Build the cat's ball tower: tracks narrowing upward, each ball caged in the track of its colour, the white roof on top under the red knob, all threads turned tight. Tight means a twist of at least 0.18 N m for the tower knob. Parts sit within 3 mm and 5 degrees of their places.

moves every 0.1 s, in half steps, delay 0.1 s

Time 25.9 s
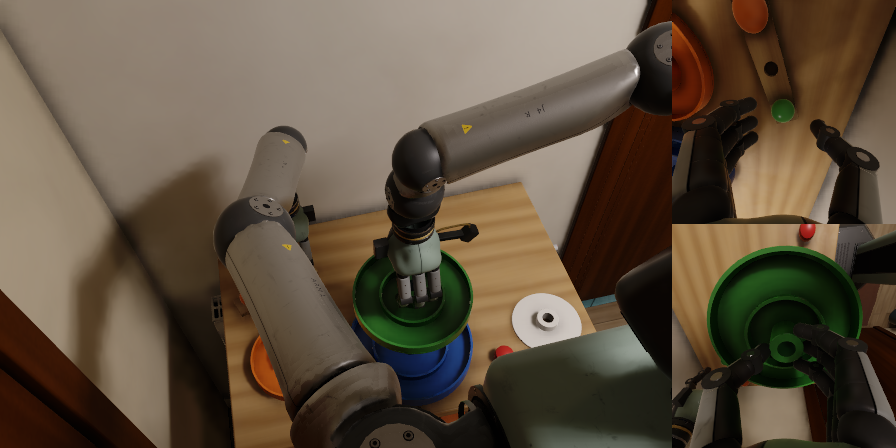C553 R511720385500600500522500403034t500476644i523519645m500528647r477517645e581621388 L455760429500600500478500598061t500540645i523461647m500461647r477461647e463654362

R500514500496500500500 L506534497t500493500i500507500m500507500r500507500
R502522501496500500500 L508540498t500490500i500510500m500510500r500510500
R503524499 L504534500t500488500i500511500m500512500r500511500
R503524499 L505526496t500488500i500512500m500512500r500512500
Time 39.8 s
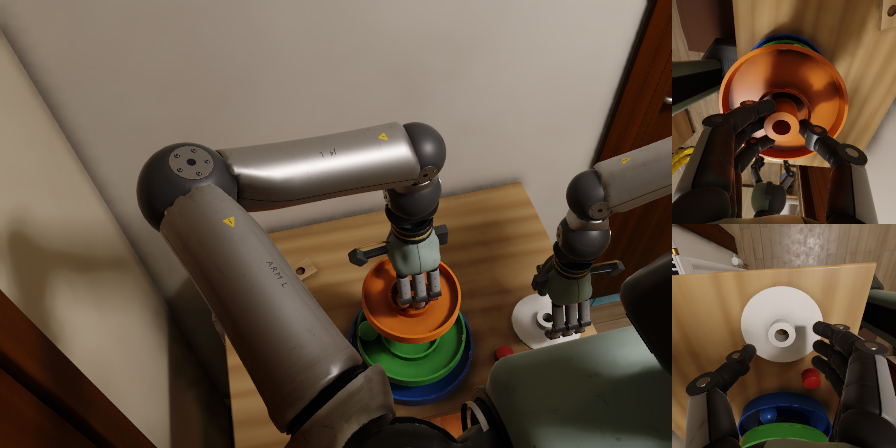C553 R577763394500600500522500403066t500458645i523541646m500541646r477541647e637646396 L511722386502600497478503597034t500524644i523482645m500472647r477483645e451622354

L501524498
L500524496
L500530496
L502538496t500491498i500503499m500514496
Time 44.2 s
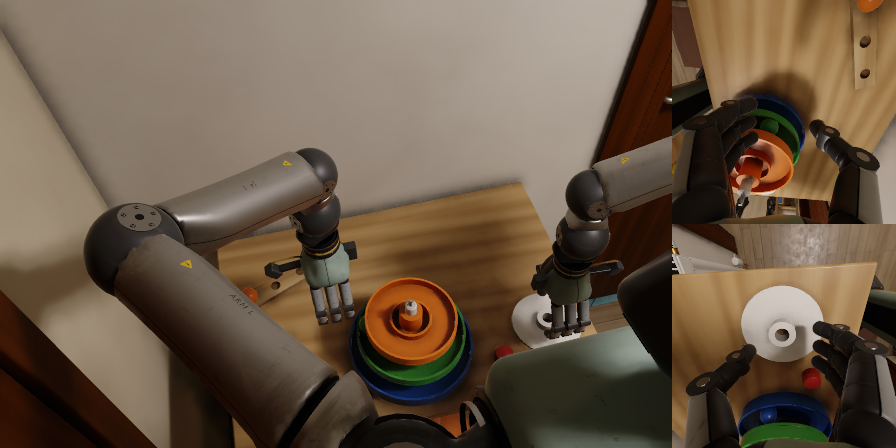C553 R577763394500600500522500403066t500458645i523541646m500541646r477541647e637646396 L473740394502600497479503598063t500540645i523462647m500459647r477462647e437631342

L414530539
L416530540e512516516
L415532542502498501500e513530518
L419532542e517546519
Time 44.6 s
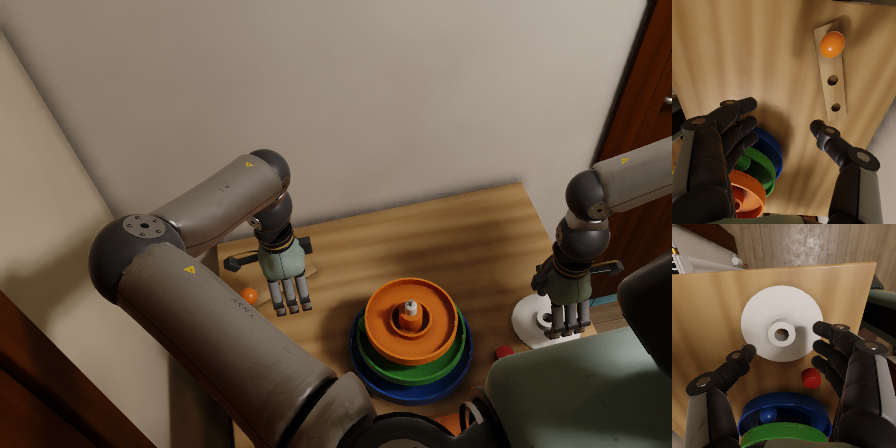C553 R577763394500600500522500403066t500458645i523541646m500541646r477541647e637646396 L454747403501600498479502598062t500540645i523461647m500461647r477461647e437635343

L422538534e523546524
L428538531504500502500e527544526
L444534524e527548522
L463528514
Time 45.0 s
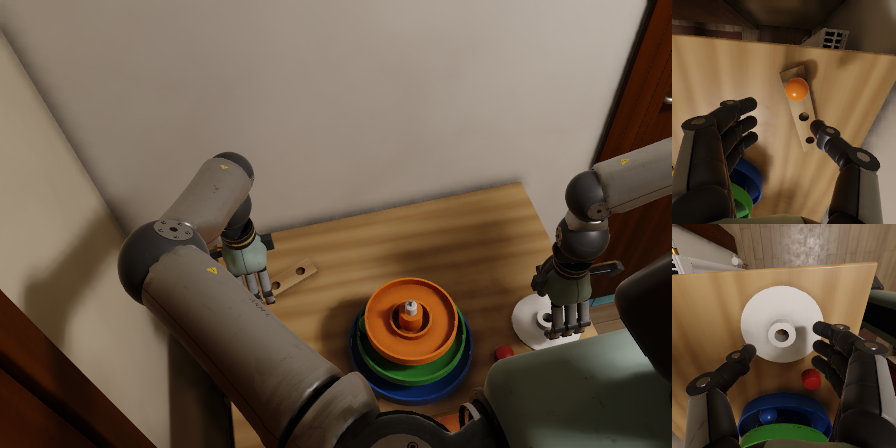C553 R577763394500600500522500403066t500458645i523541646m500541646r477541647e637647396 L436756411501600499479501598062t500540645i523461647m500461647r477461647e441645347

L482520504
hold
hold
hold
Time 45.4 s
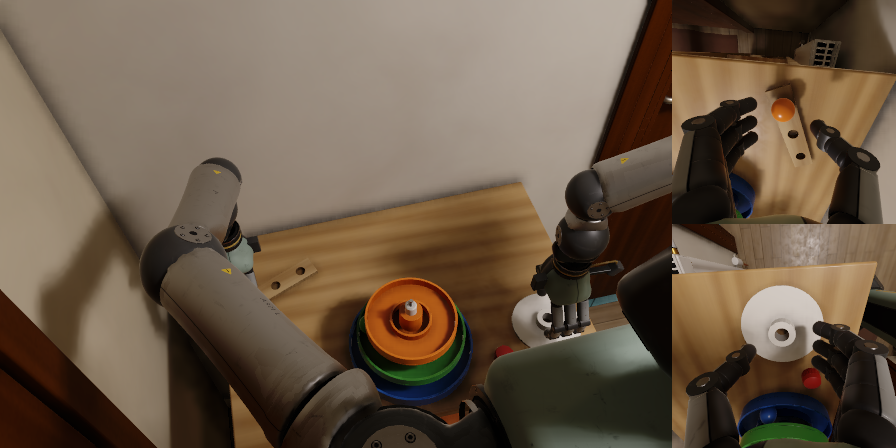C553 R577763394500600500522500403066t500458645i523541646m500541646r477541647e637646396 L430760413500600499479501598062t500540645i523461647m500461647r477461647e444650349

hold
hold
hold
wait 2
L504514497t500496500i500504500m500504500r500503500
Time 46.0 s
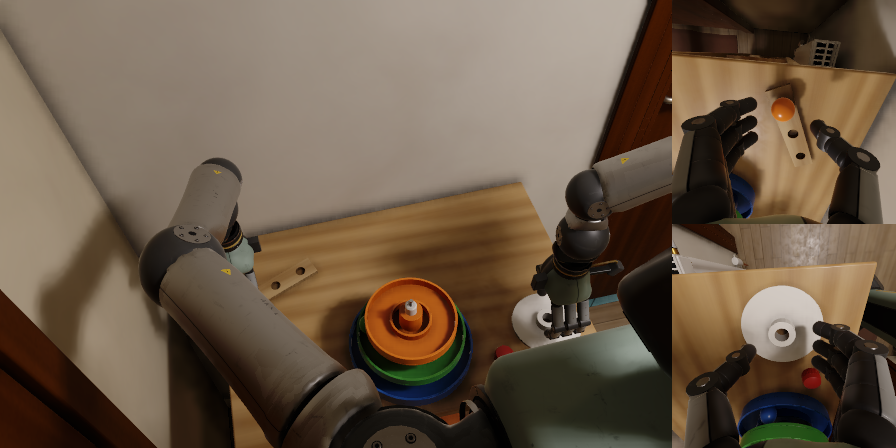C553 R577763394500600500522500403066t500458645i523541646m500541646r477541647e637646396 L430760413500600500479500598062t500540645i523461647m500461647r477461647e444650349

L504532497t500493500i500507500m500507500r500507500
L504540497t500490500i500510500m500510500r500510500
L501534498t500488500i500511500m500511500r500512500
L502524496t500488500i500512500m500512500r500512500
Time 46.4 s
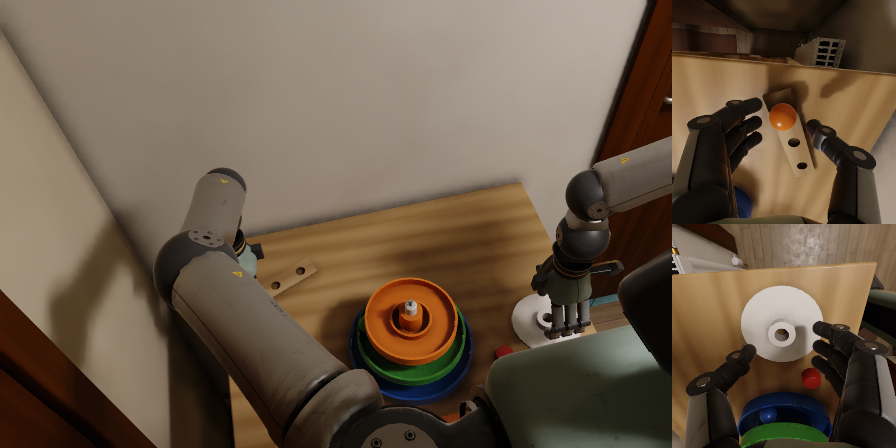C553 R577763394500600500522500403066t500458645i523541646m500541646r477541647e637646396 L430767413500600499479501598048t500534645i523469647m500468647r477468647e446654351

L502514496t500488500i500512500m500512500r500512500
L502506496t500497500i500501500m500502500r500501500
Lt500495498i500501499m500503498r500501499
Lt500492497i500501499m500507498r500501499
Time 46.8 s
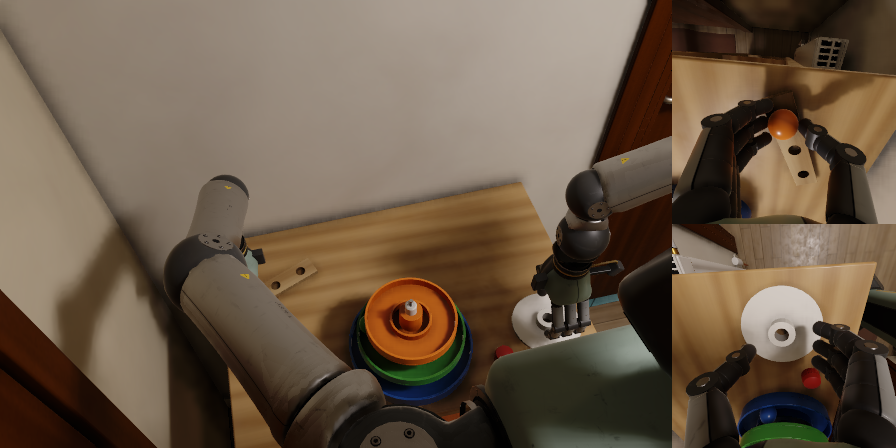C553 R577763394500600500522500403066t500458645i523541646m500541646r477541647e637646396 L430770413500600500479500598033t500525645i523478647m500474648r477478647e448657351

L504498497t500490496i500504498m500508497r500504498
Lt500489497i500505499m500510498r500505499
L502494496t500490497m500511497
L505476496t500492498
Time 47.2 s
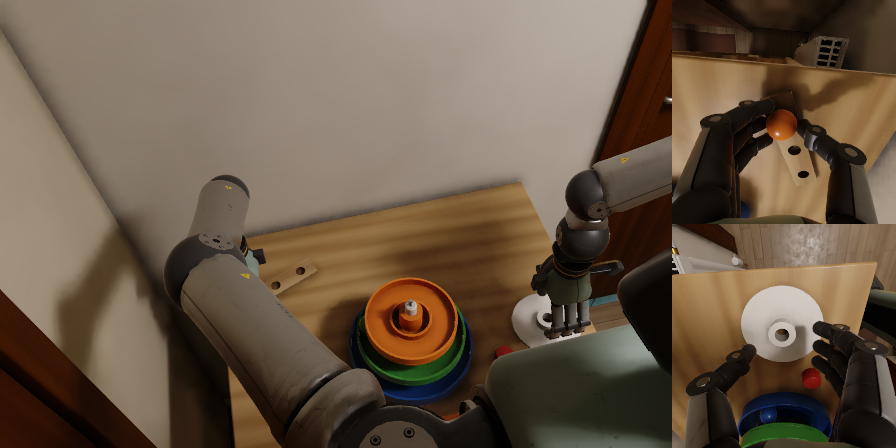C553 R577763394500600500522500403066t500458645i523541646m500541646r477541647e637646396 L431770413500600500479500598031t500522644i523481645m500473647r477481645e448657352

L511456492t500492498i500502500m500513497r500502500
L529444484497500501500m500514497
L549440477494502499500
L567444471492504498500
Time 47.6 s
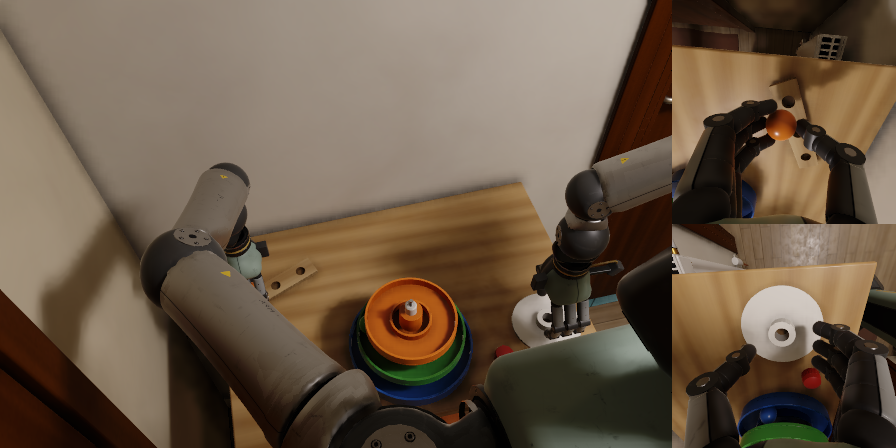C553 R577763394500600500522500403066t500458645i523541646m500541646r477541647e637646396 L435761412500600499479501598031t500522644i523484645m500473647r477484645e444651349

L577452465491504500500
L584456464489506499500
L582458463489506499500
L585458462489504499500
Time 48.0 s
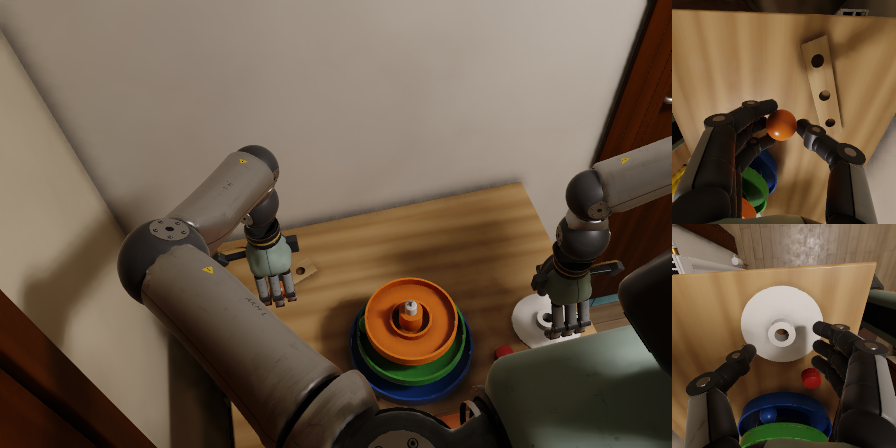C553 R577763394500600500522500403066t500458645i523541646m500541646r477541647e637646396 L452751405501600492483508598031t500522644i523484645m500474647r477484645e440643347

L582458463489504499500
L582458463489506499500
L582458463489506499500e522468522
L585460462490504497500e532462525
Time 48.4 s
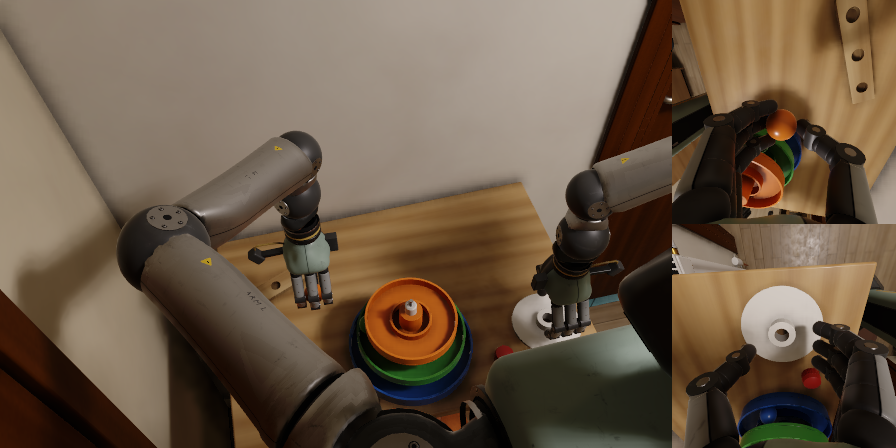C553 R577763394500600500522500403066t500458645i523541646m500541646r477541647e637646396 L470742397501599485486515598031t500522644i523484645m500474647r477484645e441639348

L584460464490504497500e536460527
L579470464489504499500e539468528
L576480466489504499500e539482528
L565496470490504497500
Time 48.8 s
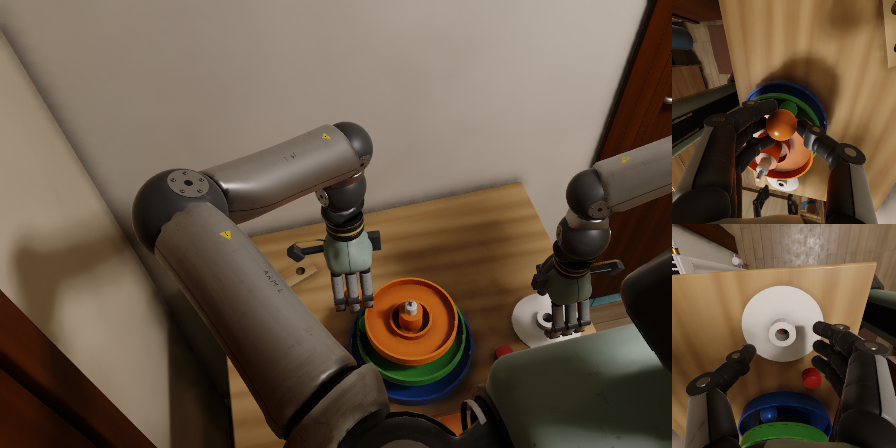C553 R577763394500600500522500403066t500458645i523541646m500541646r477541647e637646396 L488735390502597478489522597031t500522644i523484645m500474647r477484645e448630353

L546504480492504498500
L526506487
hold
hold
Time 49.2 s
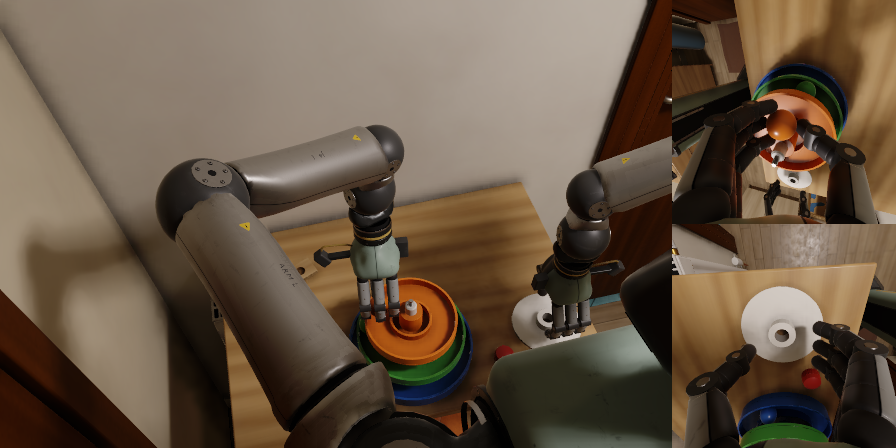C553 R577763394500600500522500403066t500458645i523541646m500541646r477541647e637646396 L496736386502596473492527596031t500522644i523484645m500474647r477484645e453631357

hold
hold
hold
L498500499t500491498i500501500m500515496r500501500
hold
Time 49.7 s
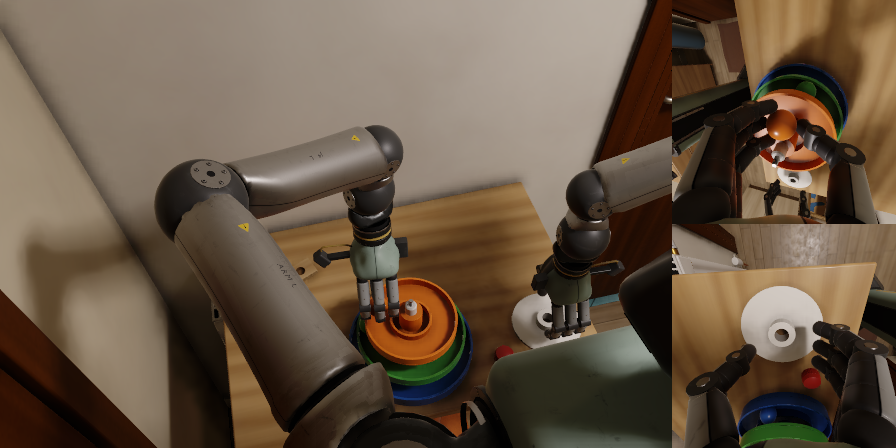C553 R577763394500600500522500403066t500458645i523541646m500541646r477541647e637646396 L496736386502596473492527596031t500522644i523484645m500474647r477484645e453631357

hold
hold
L499514497
L499530497
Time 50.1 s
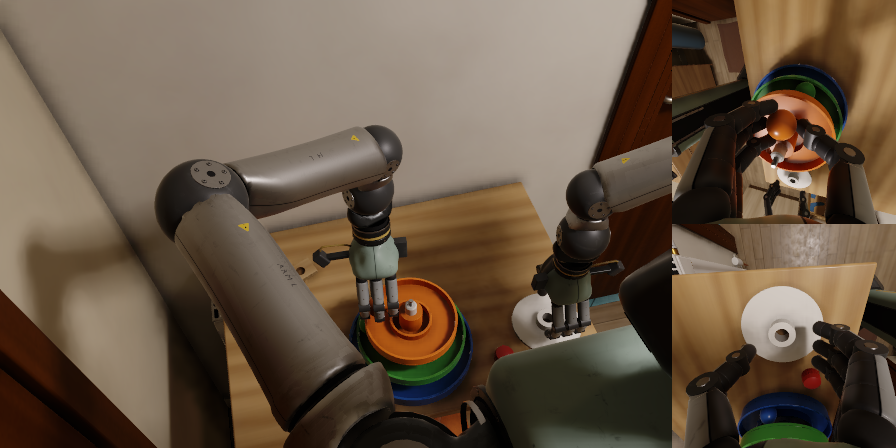C553 R577763394500600500522500403066t500458645i523541646m500541646r477541647e637646396 L496736387502596473492527596031t500522645i523484645m500474647r477485645e453631357

L499536497
L501532498
L502524496
L501514498
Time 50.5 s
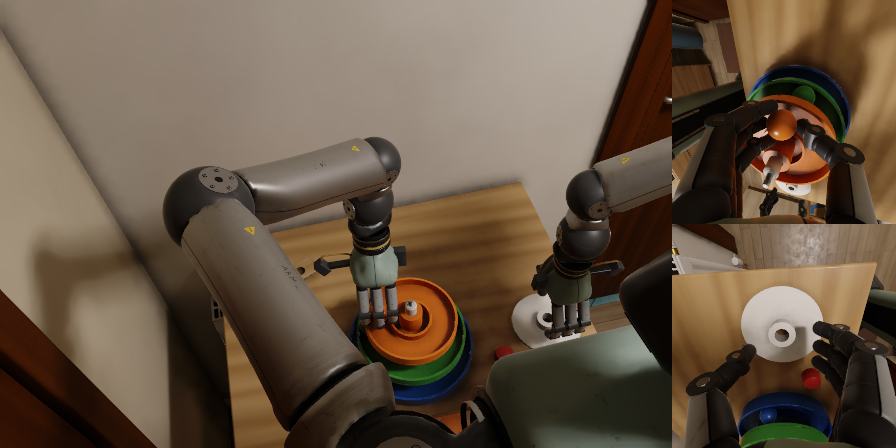C553 R577763394500600500522500403066t500458645i523541646m500541646r477541647e637646396 L496742387502596473492527596031t500522645i523484645m500474647r477485645e454635358

hold
L500500496
hold
hold
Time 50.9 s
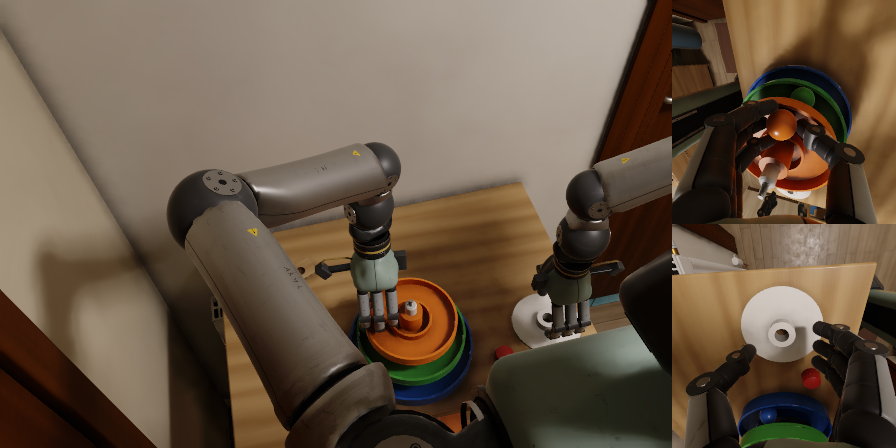C553 R577763394500600500522500403066t500458645i523541646m500541646r477541647e637646396 L496745386502596473492527596031t500522645i523484645m500474647r477485645e454636358

R499516502t500502500i500498500m500498500r500498500 L501498498t500493498i500501500m500512497
R500534504t500505500i500495500m500495500r500495500 L501496498t500498499m500504499
R501538503t500509500i500491500m500491500r500491500 L501494498t500501500i500499500m500499500
R499534502t500511500i500489500m500489500r500489500 L501492498r500499500
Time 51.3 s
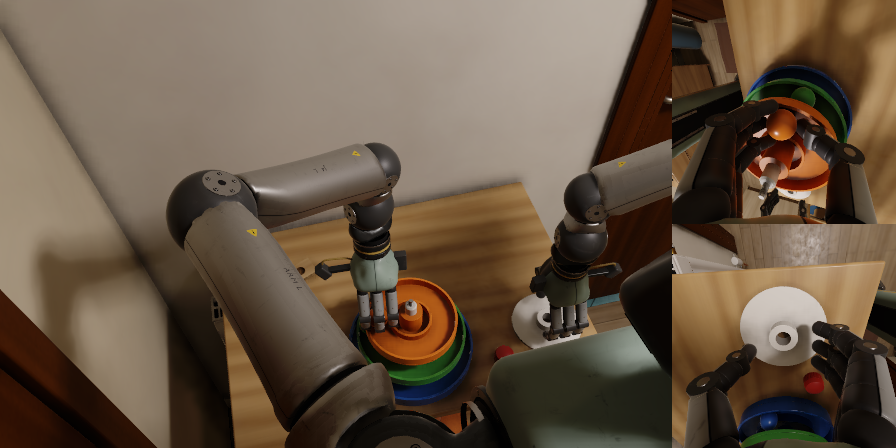C553 R577767395500600500522500403063t500459645i523539646m500540646r477539647e636649396 L496745386502596473492527596031t500523645i523485645m500473647r477485645e454636358

R499526497t500512500i500488500m500488500r500488500 L499492497t500501500i500498500m500499500r500498500
R499514497500500500500t500512500i500488500m500488500r500488500 L499488497t500501500i500498500m500499500
R501506498t500512500i500488500m500488500r500488500 L499474497t500503500i500496500m500497500r500496500
Rt500500499i500501500m500501500r500501500 L496456503t500507500i500491501m500494500r500491501
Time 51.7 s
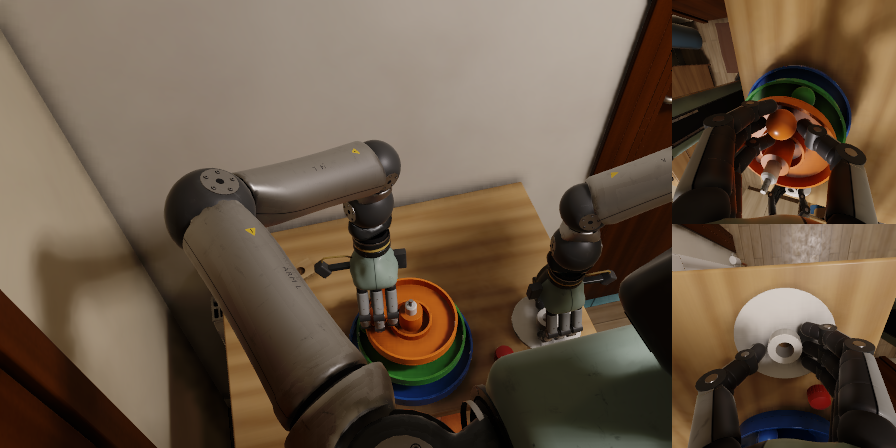C553 R577773395500600500522500403038t500471645i523526647m500527647r477526647e634653396 L496743386502596473492527596035t500524645i523483645m500471648r477483645e453635358

Rt500503498i500502499m500499499r500502499 L482440515503500499500t500510500i500487501m500492499r500487501
Rt500507497i500501499m500496498r500501499 L468434528506500501500t500511500i500485501m500491499r500485501e499446490
Rt500509498i500498499r500498499 L456438542511500501500t500512500i500486501m500491499r500485501e501438489
R501494498t500510497i500495499m500492498r500495499 L446444552513500501500m500494500e498452487
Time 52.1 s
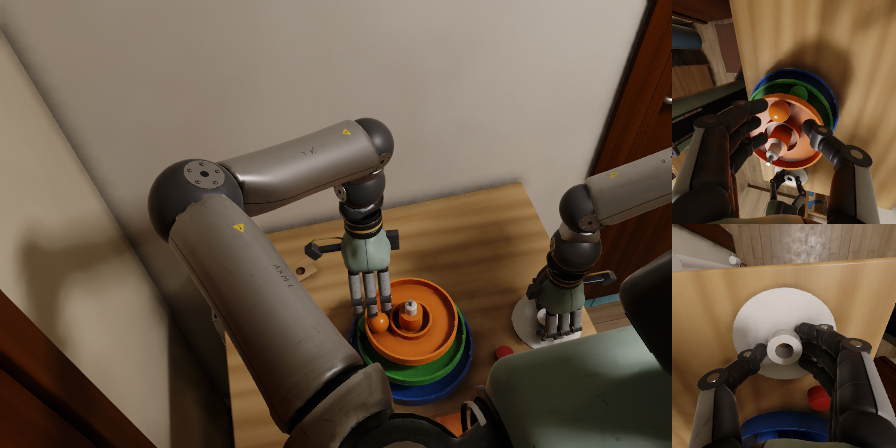C553 R577773396500600500522500403036t500473644i523524646m500527646r477524646e634653396 L492732390502597476492524597050t500532645i523471646m500464647r477472646e452627355

R499476497m500491498 L440452558515500502500i500494500m500498500e491466484
R496452498t500509498m500489498r500496499 L438454559517500502500m500501500
R486430497i500498500 L441454557517500502500t500501500m500502500
R472416493m500488498 L442456555517500502500
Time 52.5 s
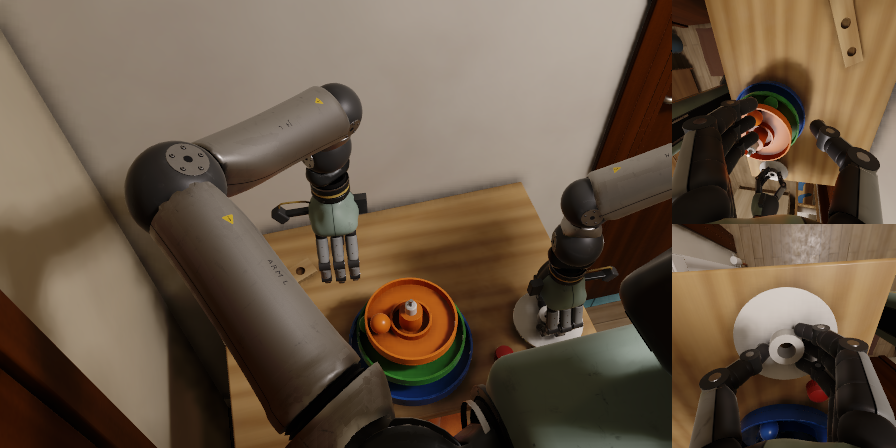C553 R577768396500600500522500402035t500476644i523520645m500528647r477520645e635650396 L479721403501599487492513599063t500540645i523462647m500459647r477462647e450618351

R451414489i500497499m500487497r500499500e467448509 L450464545515500502500
R434420487t500509498m500486497r500499500 L461470538515500502500
R424428485 L478482520e495504497
R419432485 L493494505
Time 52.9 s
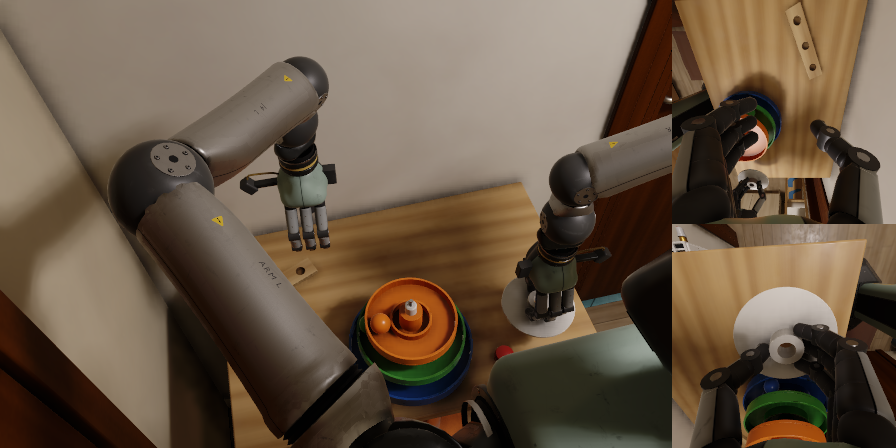C553 R569752394500600500522500403034t500476644i523519645m500528647r477518645e630640398 L469713413500600497492503600062t500540645i523461647m500461647r477462647e447615348

R421434486
R421434486
R420434483
R417436484e422462489
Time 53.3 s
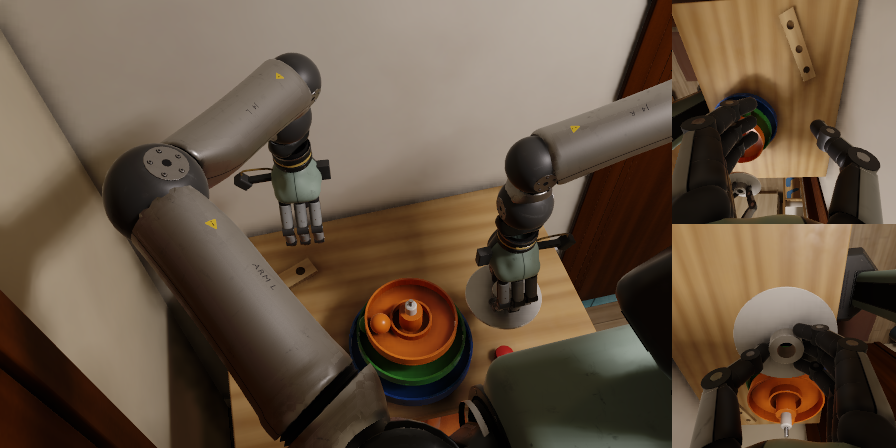C553 R549736391500600500522500402034t500476644i523519645m500528647r477518645e615632398 L467712415500600499492501600062t500540645i523461647m500461647r477462647e447616348

R411448483e410450480
R407462483e406462476
R404482484e409488475
R411498483499500502500e416506474 L502498496
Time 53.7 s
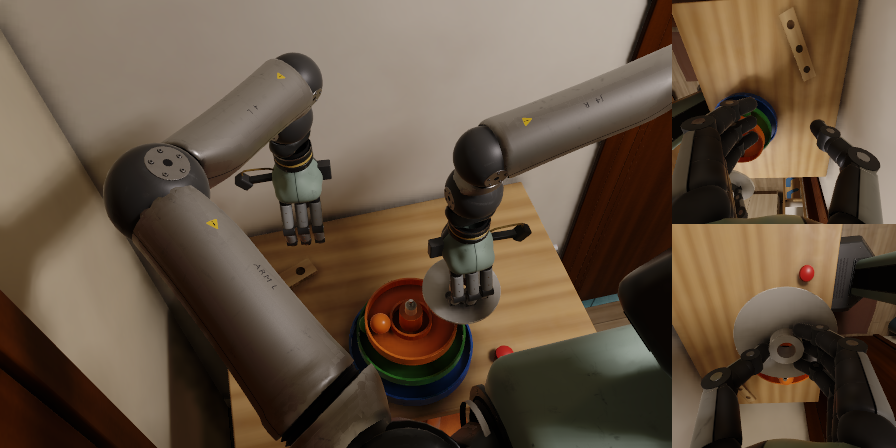C553 R529725388501600500522500402034t500476644i523519645m500528647r477518645e596623394 L467712415500600499492501600062t500540645i523461647m500461647r477462647e447616348

R428504485e428514476
R447504489
R473502494
hold
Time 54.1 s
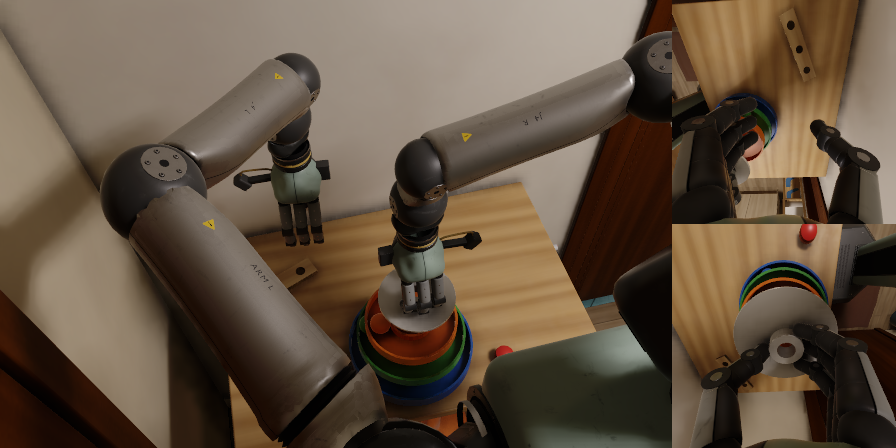C553 R513725385500600500522500402034t500476644i523519645m500528647r477518645e581625389 L467712415500600499492501600062t500540645i523461647m500461647r477462647e447615348

hold
hold
hold
hold
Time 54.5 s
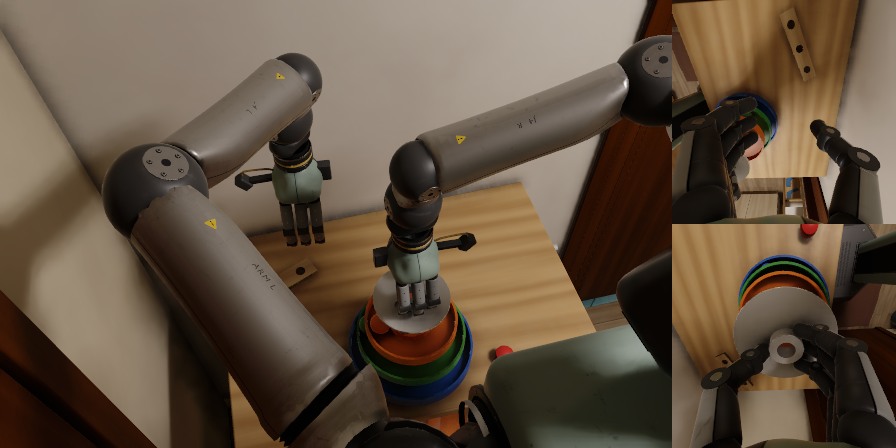C553 R511726385500600500522500402034t500476644i523519645m500528647r477518645e580625389 L467712415500600499492501600062t500540645i523461647m500461647r477462647e447615348

R504498497
R505498498
hold
hold
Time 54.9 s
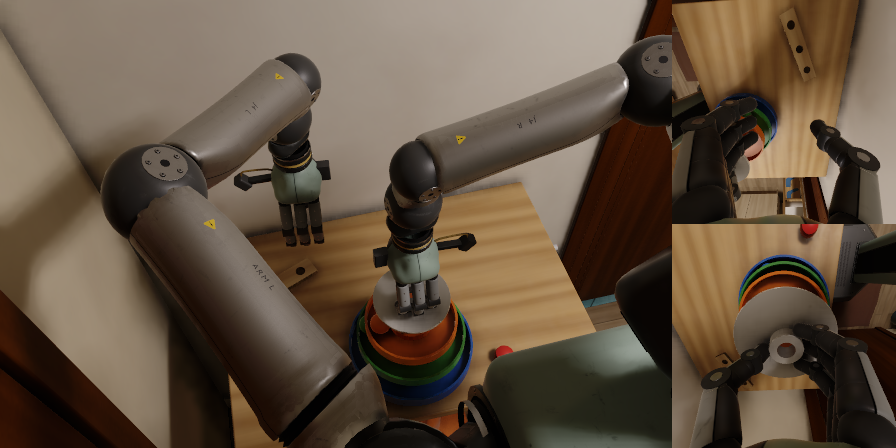C553 R511726385500600500522500402034t500476644i523519645m500528647r477518645e580625389 L467712415500600499492501600062t500540645i523461647m500461647r477462647e447615348

hold
hold
R503506499496500503500
R502516501495500504500
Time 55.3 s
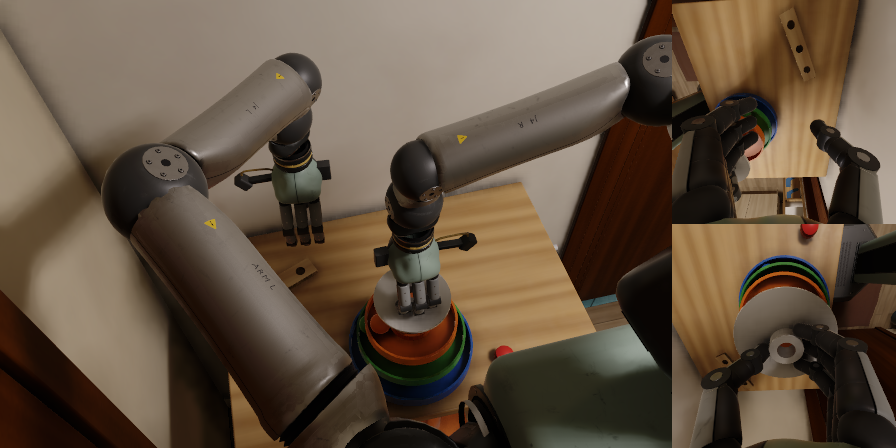C553 R511726385500600500522500402034t500476644i523519645m500528647r477518645e580625389 L467712415500600499492501600062t500540645i523461647m500461647r477462647e447615348

R504522502
R503526499499500502500
R502526496
R502524496
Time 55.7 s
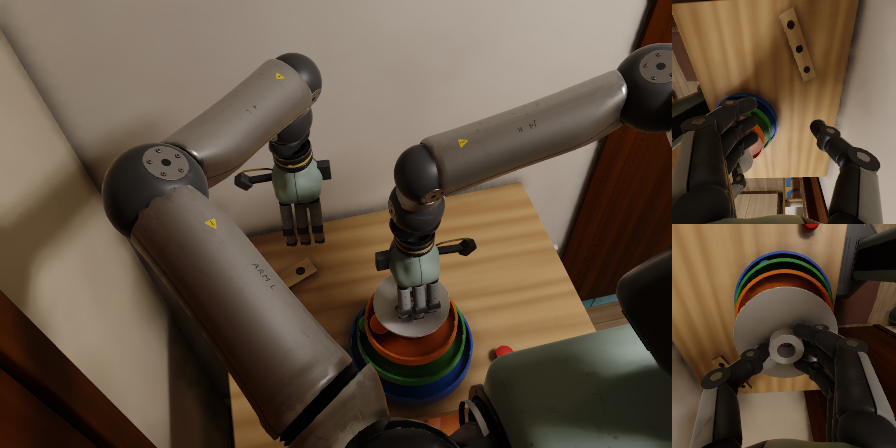C553 R511731386498600497522498402034t500476644i523519645m500528647r477518645e581629390 L467712415500600499492501600062t500540645i523461647m500461647r477462647e447615348

R504524497
R504522497
R504512497
hold
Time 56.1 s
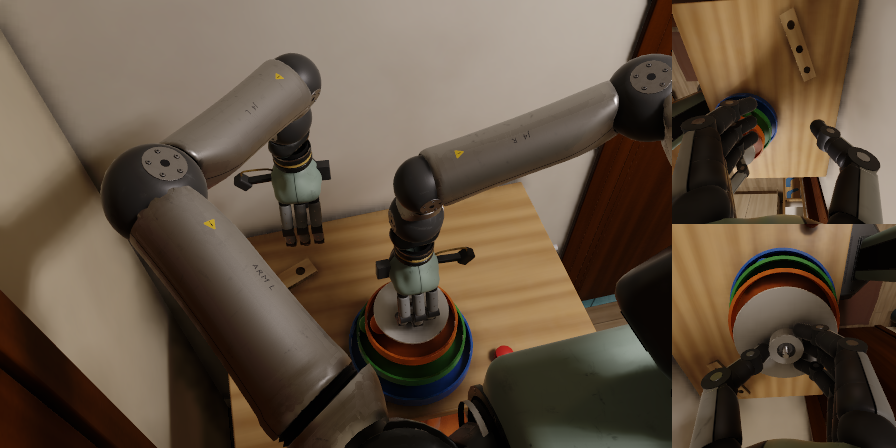C553 R511737385498600497522498402034t500476645i523519645m500528647r477518645e580633390 L467712415500600499492501600062t500540645i523461647m500461647r477462647e447615348

hold
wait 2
R503498499500502500500t500505499i500499500m500493499
R503498499500504500500t500501500i500500501m500500501
R504496497t500499500i500501500m500501500r500501500
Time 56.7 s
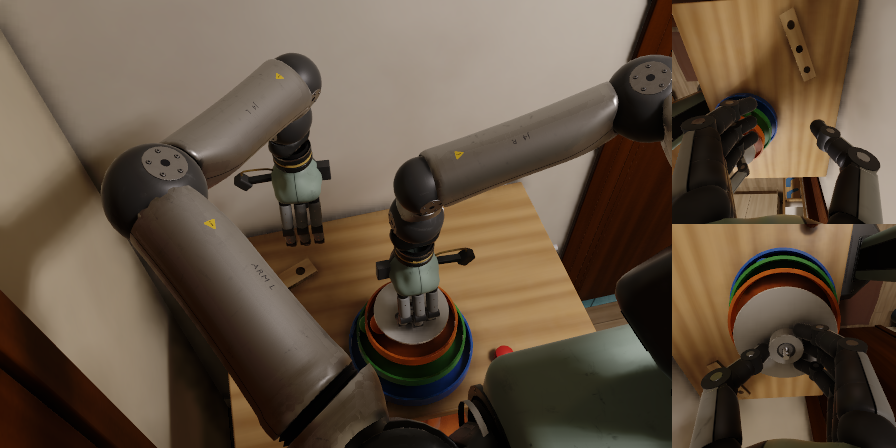C553 R511737385498600498521498402035t500476645i523519645m500528647r477518645e580633390 L467712415500600499492501600062t500540645i523461647m500461647r477462647e447615348

R504492497
R505474498t500499499i500501499m500500499r500502500
R512454500t500499500i500502500m500501500r500502500
R538448505t500495499i500506500m500505499r500506500
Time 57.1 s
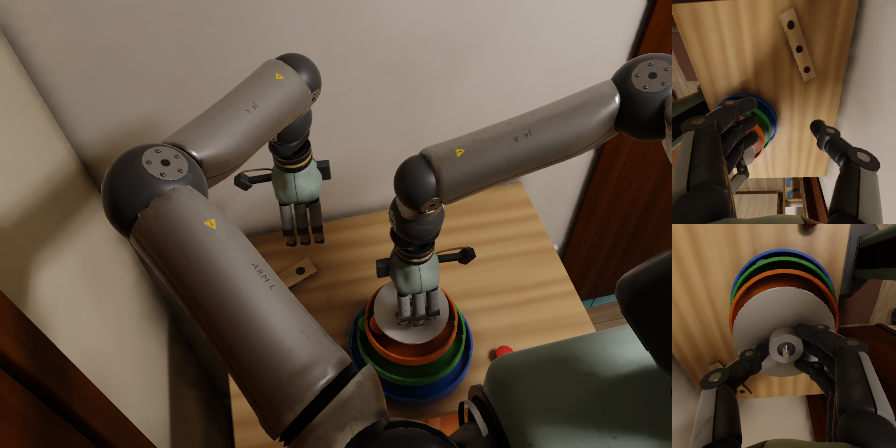C553 R512734386498600498520498402038t500474645i523520645m500530647r477519645e581632390 L467712415500600499492501600062t500540645i523461647m500461647r477462647e447615348

R568458510t500491500i500511501m500508499r500512501
R587498504t500488500i500514501m500510499r500515501e571488521
R591536496501500498500t500490500i500513501m500508500r500514501
R582564484m500504500r500509501
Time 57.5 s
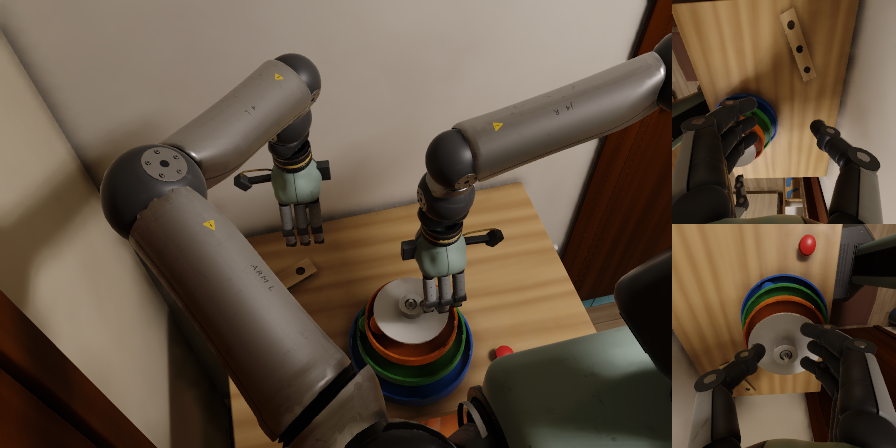C553 R524728387498600498520498402051t500467644i523529646m500536646r477529646e593626394 L467712415500600499492501600062t500540645i523461647m500461647r477462647e447616348

R571576475501498498500m500500501
R566582472m500498500
R566582472
R565580474503500499500
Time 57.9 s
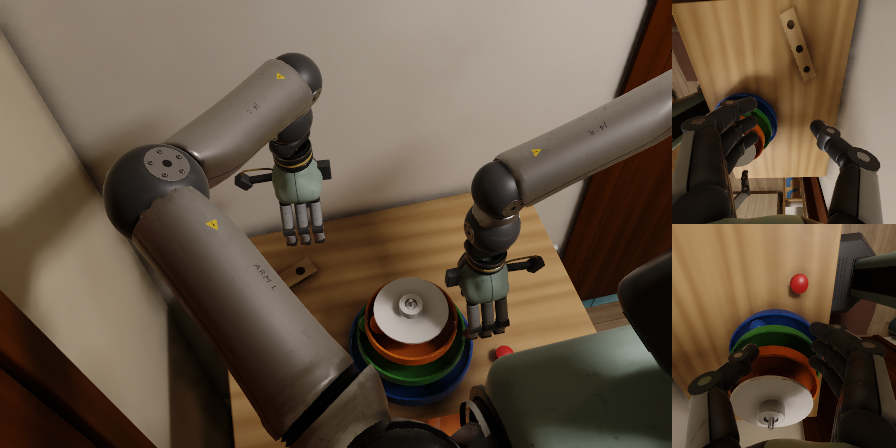C553 R540744383499600499521499402060t500461644i523537646m500540647r477537647e604635397 L467712415500600499492501600062t500540645i523461647m500461647r477462647e447616348

R560576478
R548564483501498498500e518538501
R536550488e512528500
R517524494
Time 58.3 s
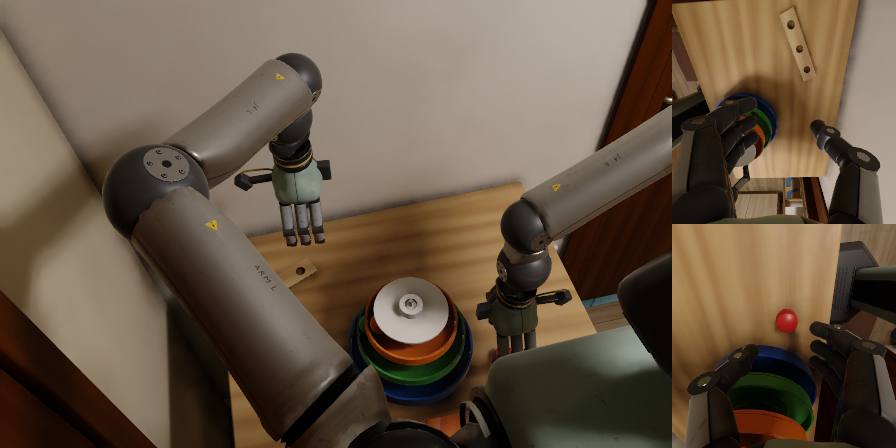C553 R552759379500600499522500402060t500461644i523537646m500539646r477537647e610645398 L467712415500600499492501600062t500540645i523461647m500461647r477462647e447616348

R506508497
hold
R501498498
hold
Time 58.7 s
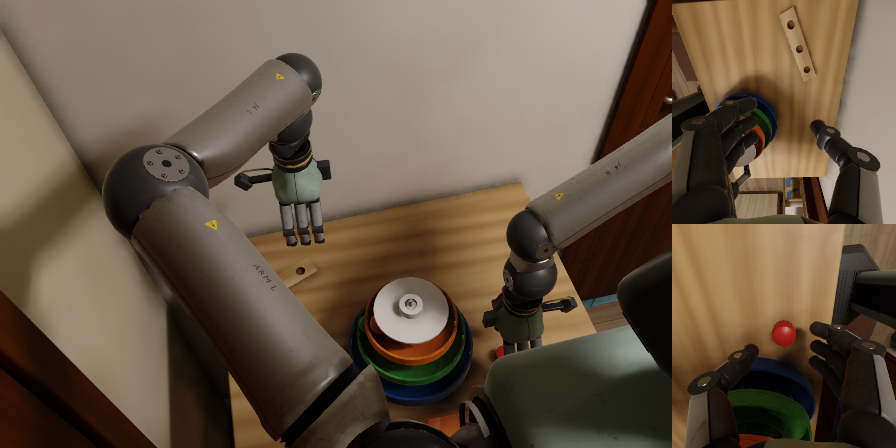C553 R555764378500600500522500402060t500461644i523537646m500539646r477537647e611647398 L467712415500600499492501600062t500540645i523461647m500461647r477462647e447616348

hold
R500516500t500503500i500497500m500497500r500497500
R499534502t500507500i500493500m500493500r500493500
R500540500t500510500i500490500m500490500r500490500
R503536499502500501500t500511500i500489500m500488500r500488500
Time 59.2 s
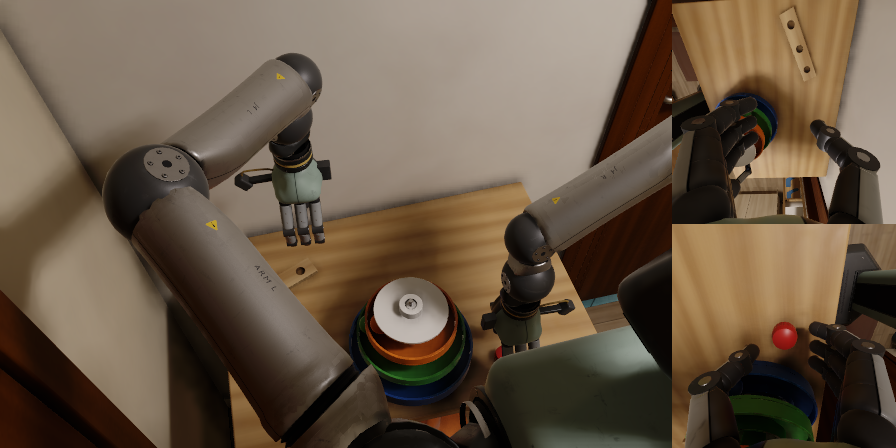C553 R554768378500600499522499402055t500463644i523535646m500536646r477535647e610650398 L467712415500600499492501600062t500540645i523461647m500461647r477462647e447616348

R503528499t500511500i500489500m500488500r500488500
R501516498t500511500i500489500m500488500r500488500
R501506498t500510500i500496500m500495500r500495500
Rt500498500i500496500m500501500r500495500
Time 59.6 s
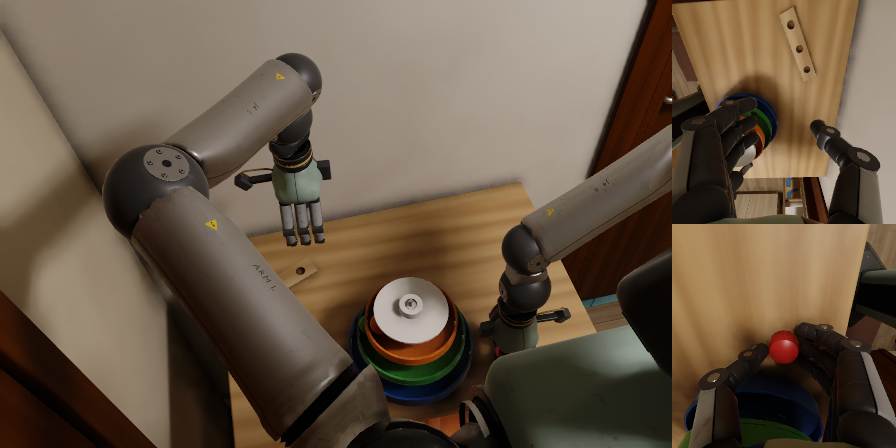C553 R554774379500600500522500403034t500473645i523524646m500525647r477523647e609655397 L467712415500600499492501600062t500540645i523461647m500461647r477462647e447616348

Rt500502499i500501500m500497499r500499499
Rt500506498i500498499m500493498r500497499
Rt500512497i500496499m500491498r500496499
R503496499t500512497i500495499r500496499
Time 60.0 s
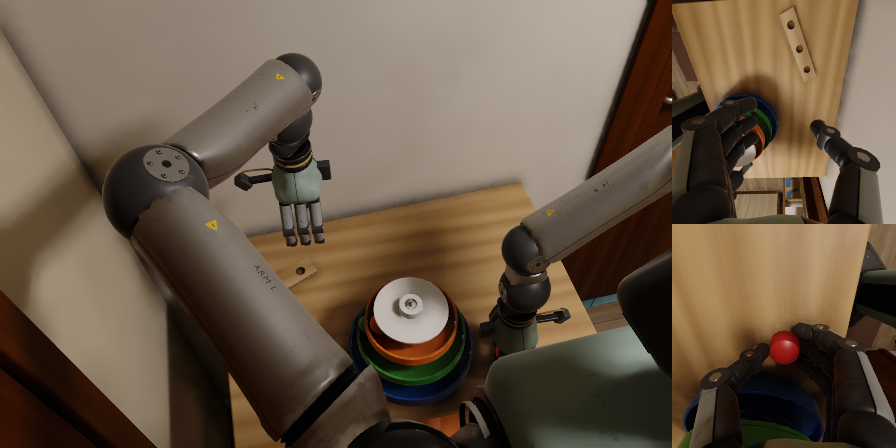C553 R554774379500600500522500403032t500475645i523520646m500524647r477518646e609655397 L467712415500600499492501600062t500540645i523461647m500461647r477462647e447616348

R504482497500498500500m500490498r500496499
R502462496500490500500t500510497i500497499m500488497r500497499
R501440498500466500500m500486496e497448505
R499426497500440500500e491428504
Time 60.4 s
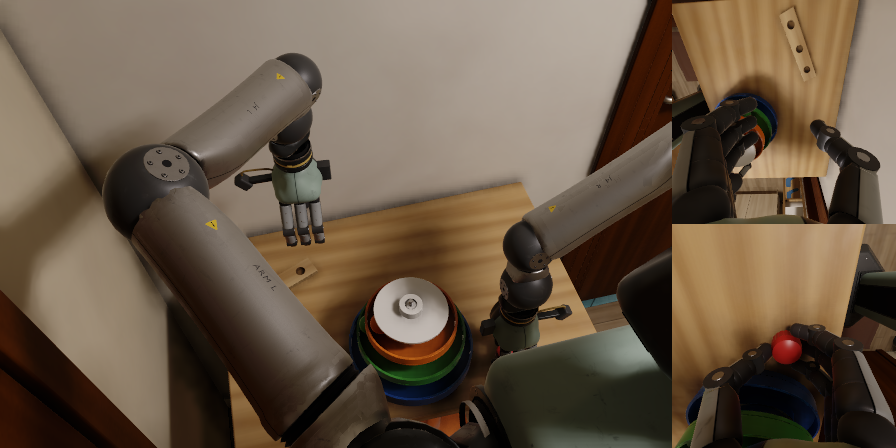C553 R554770378500600500525500403030t500478644i523516645m500526648r477513645e610652397 L467712415500600499492501600062t500540645i523461647m500461647r477462647e447616348

R494418499500424500500
R487414499500418500500
R472416501501414498500
R460422503501412498500
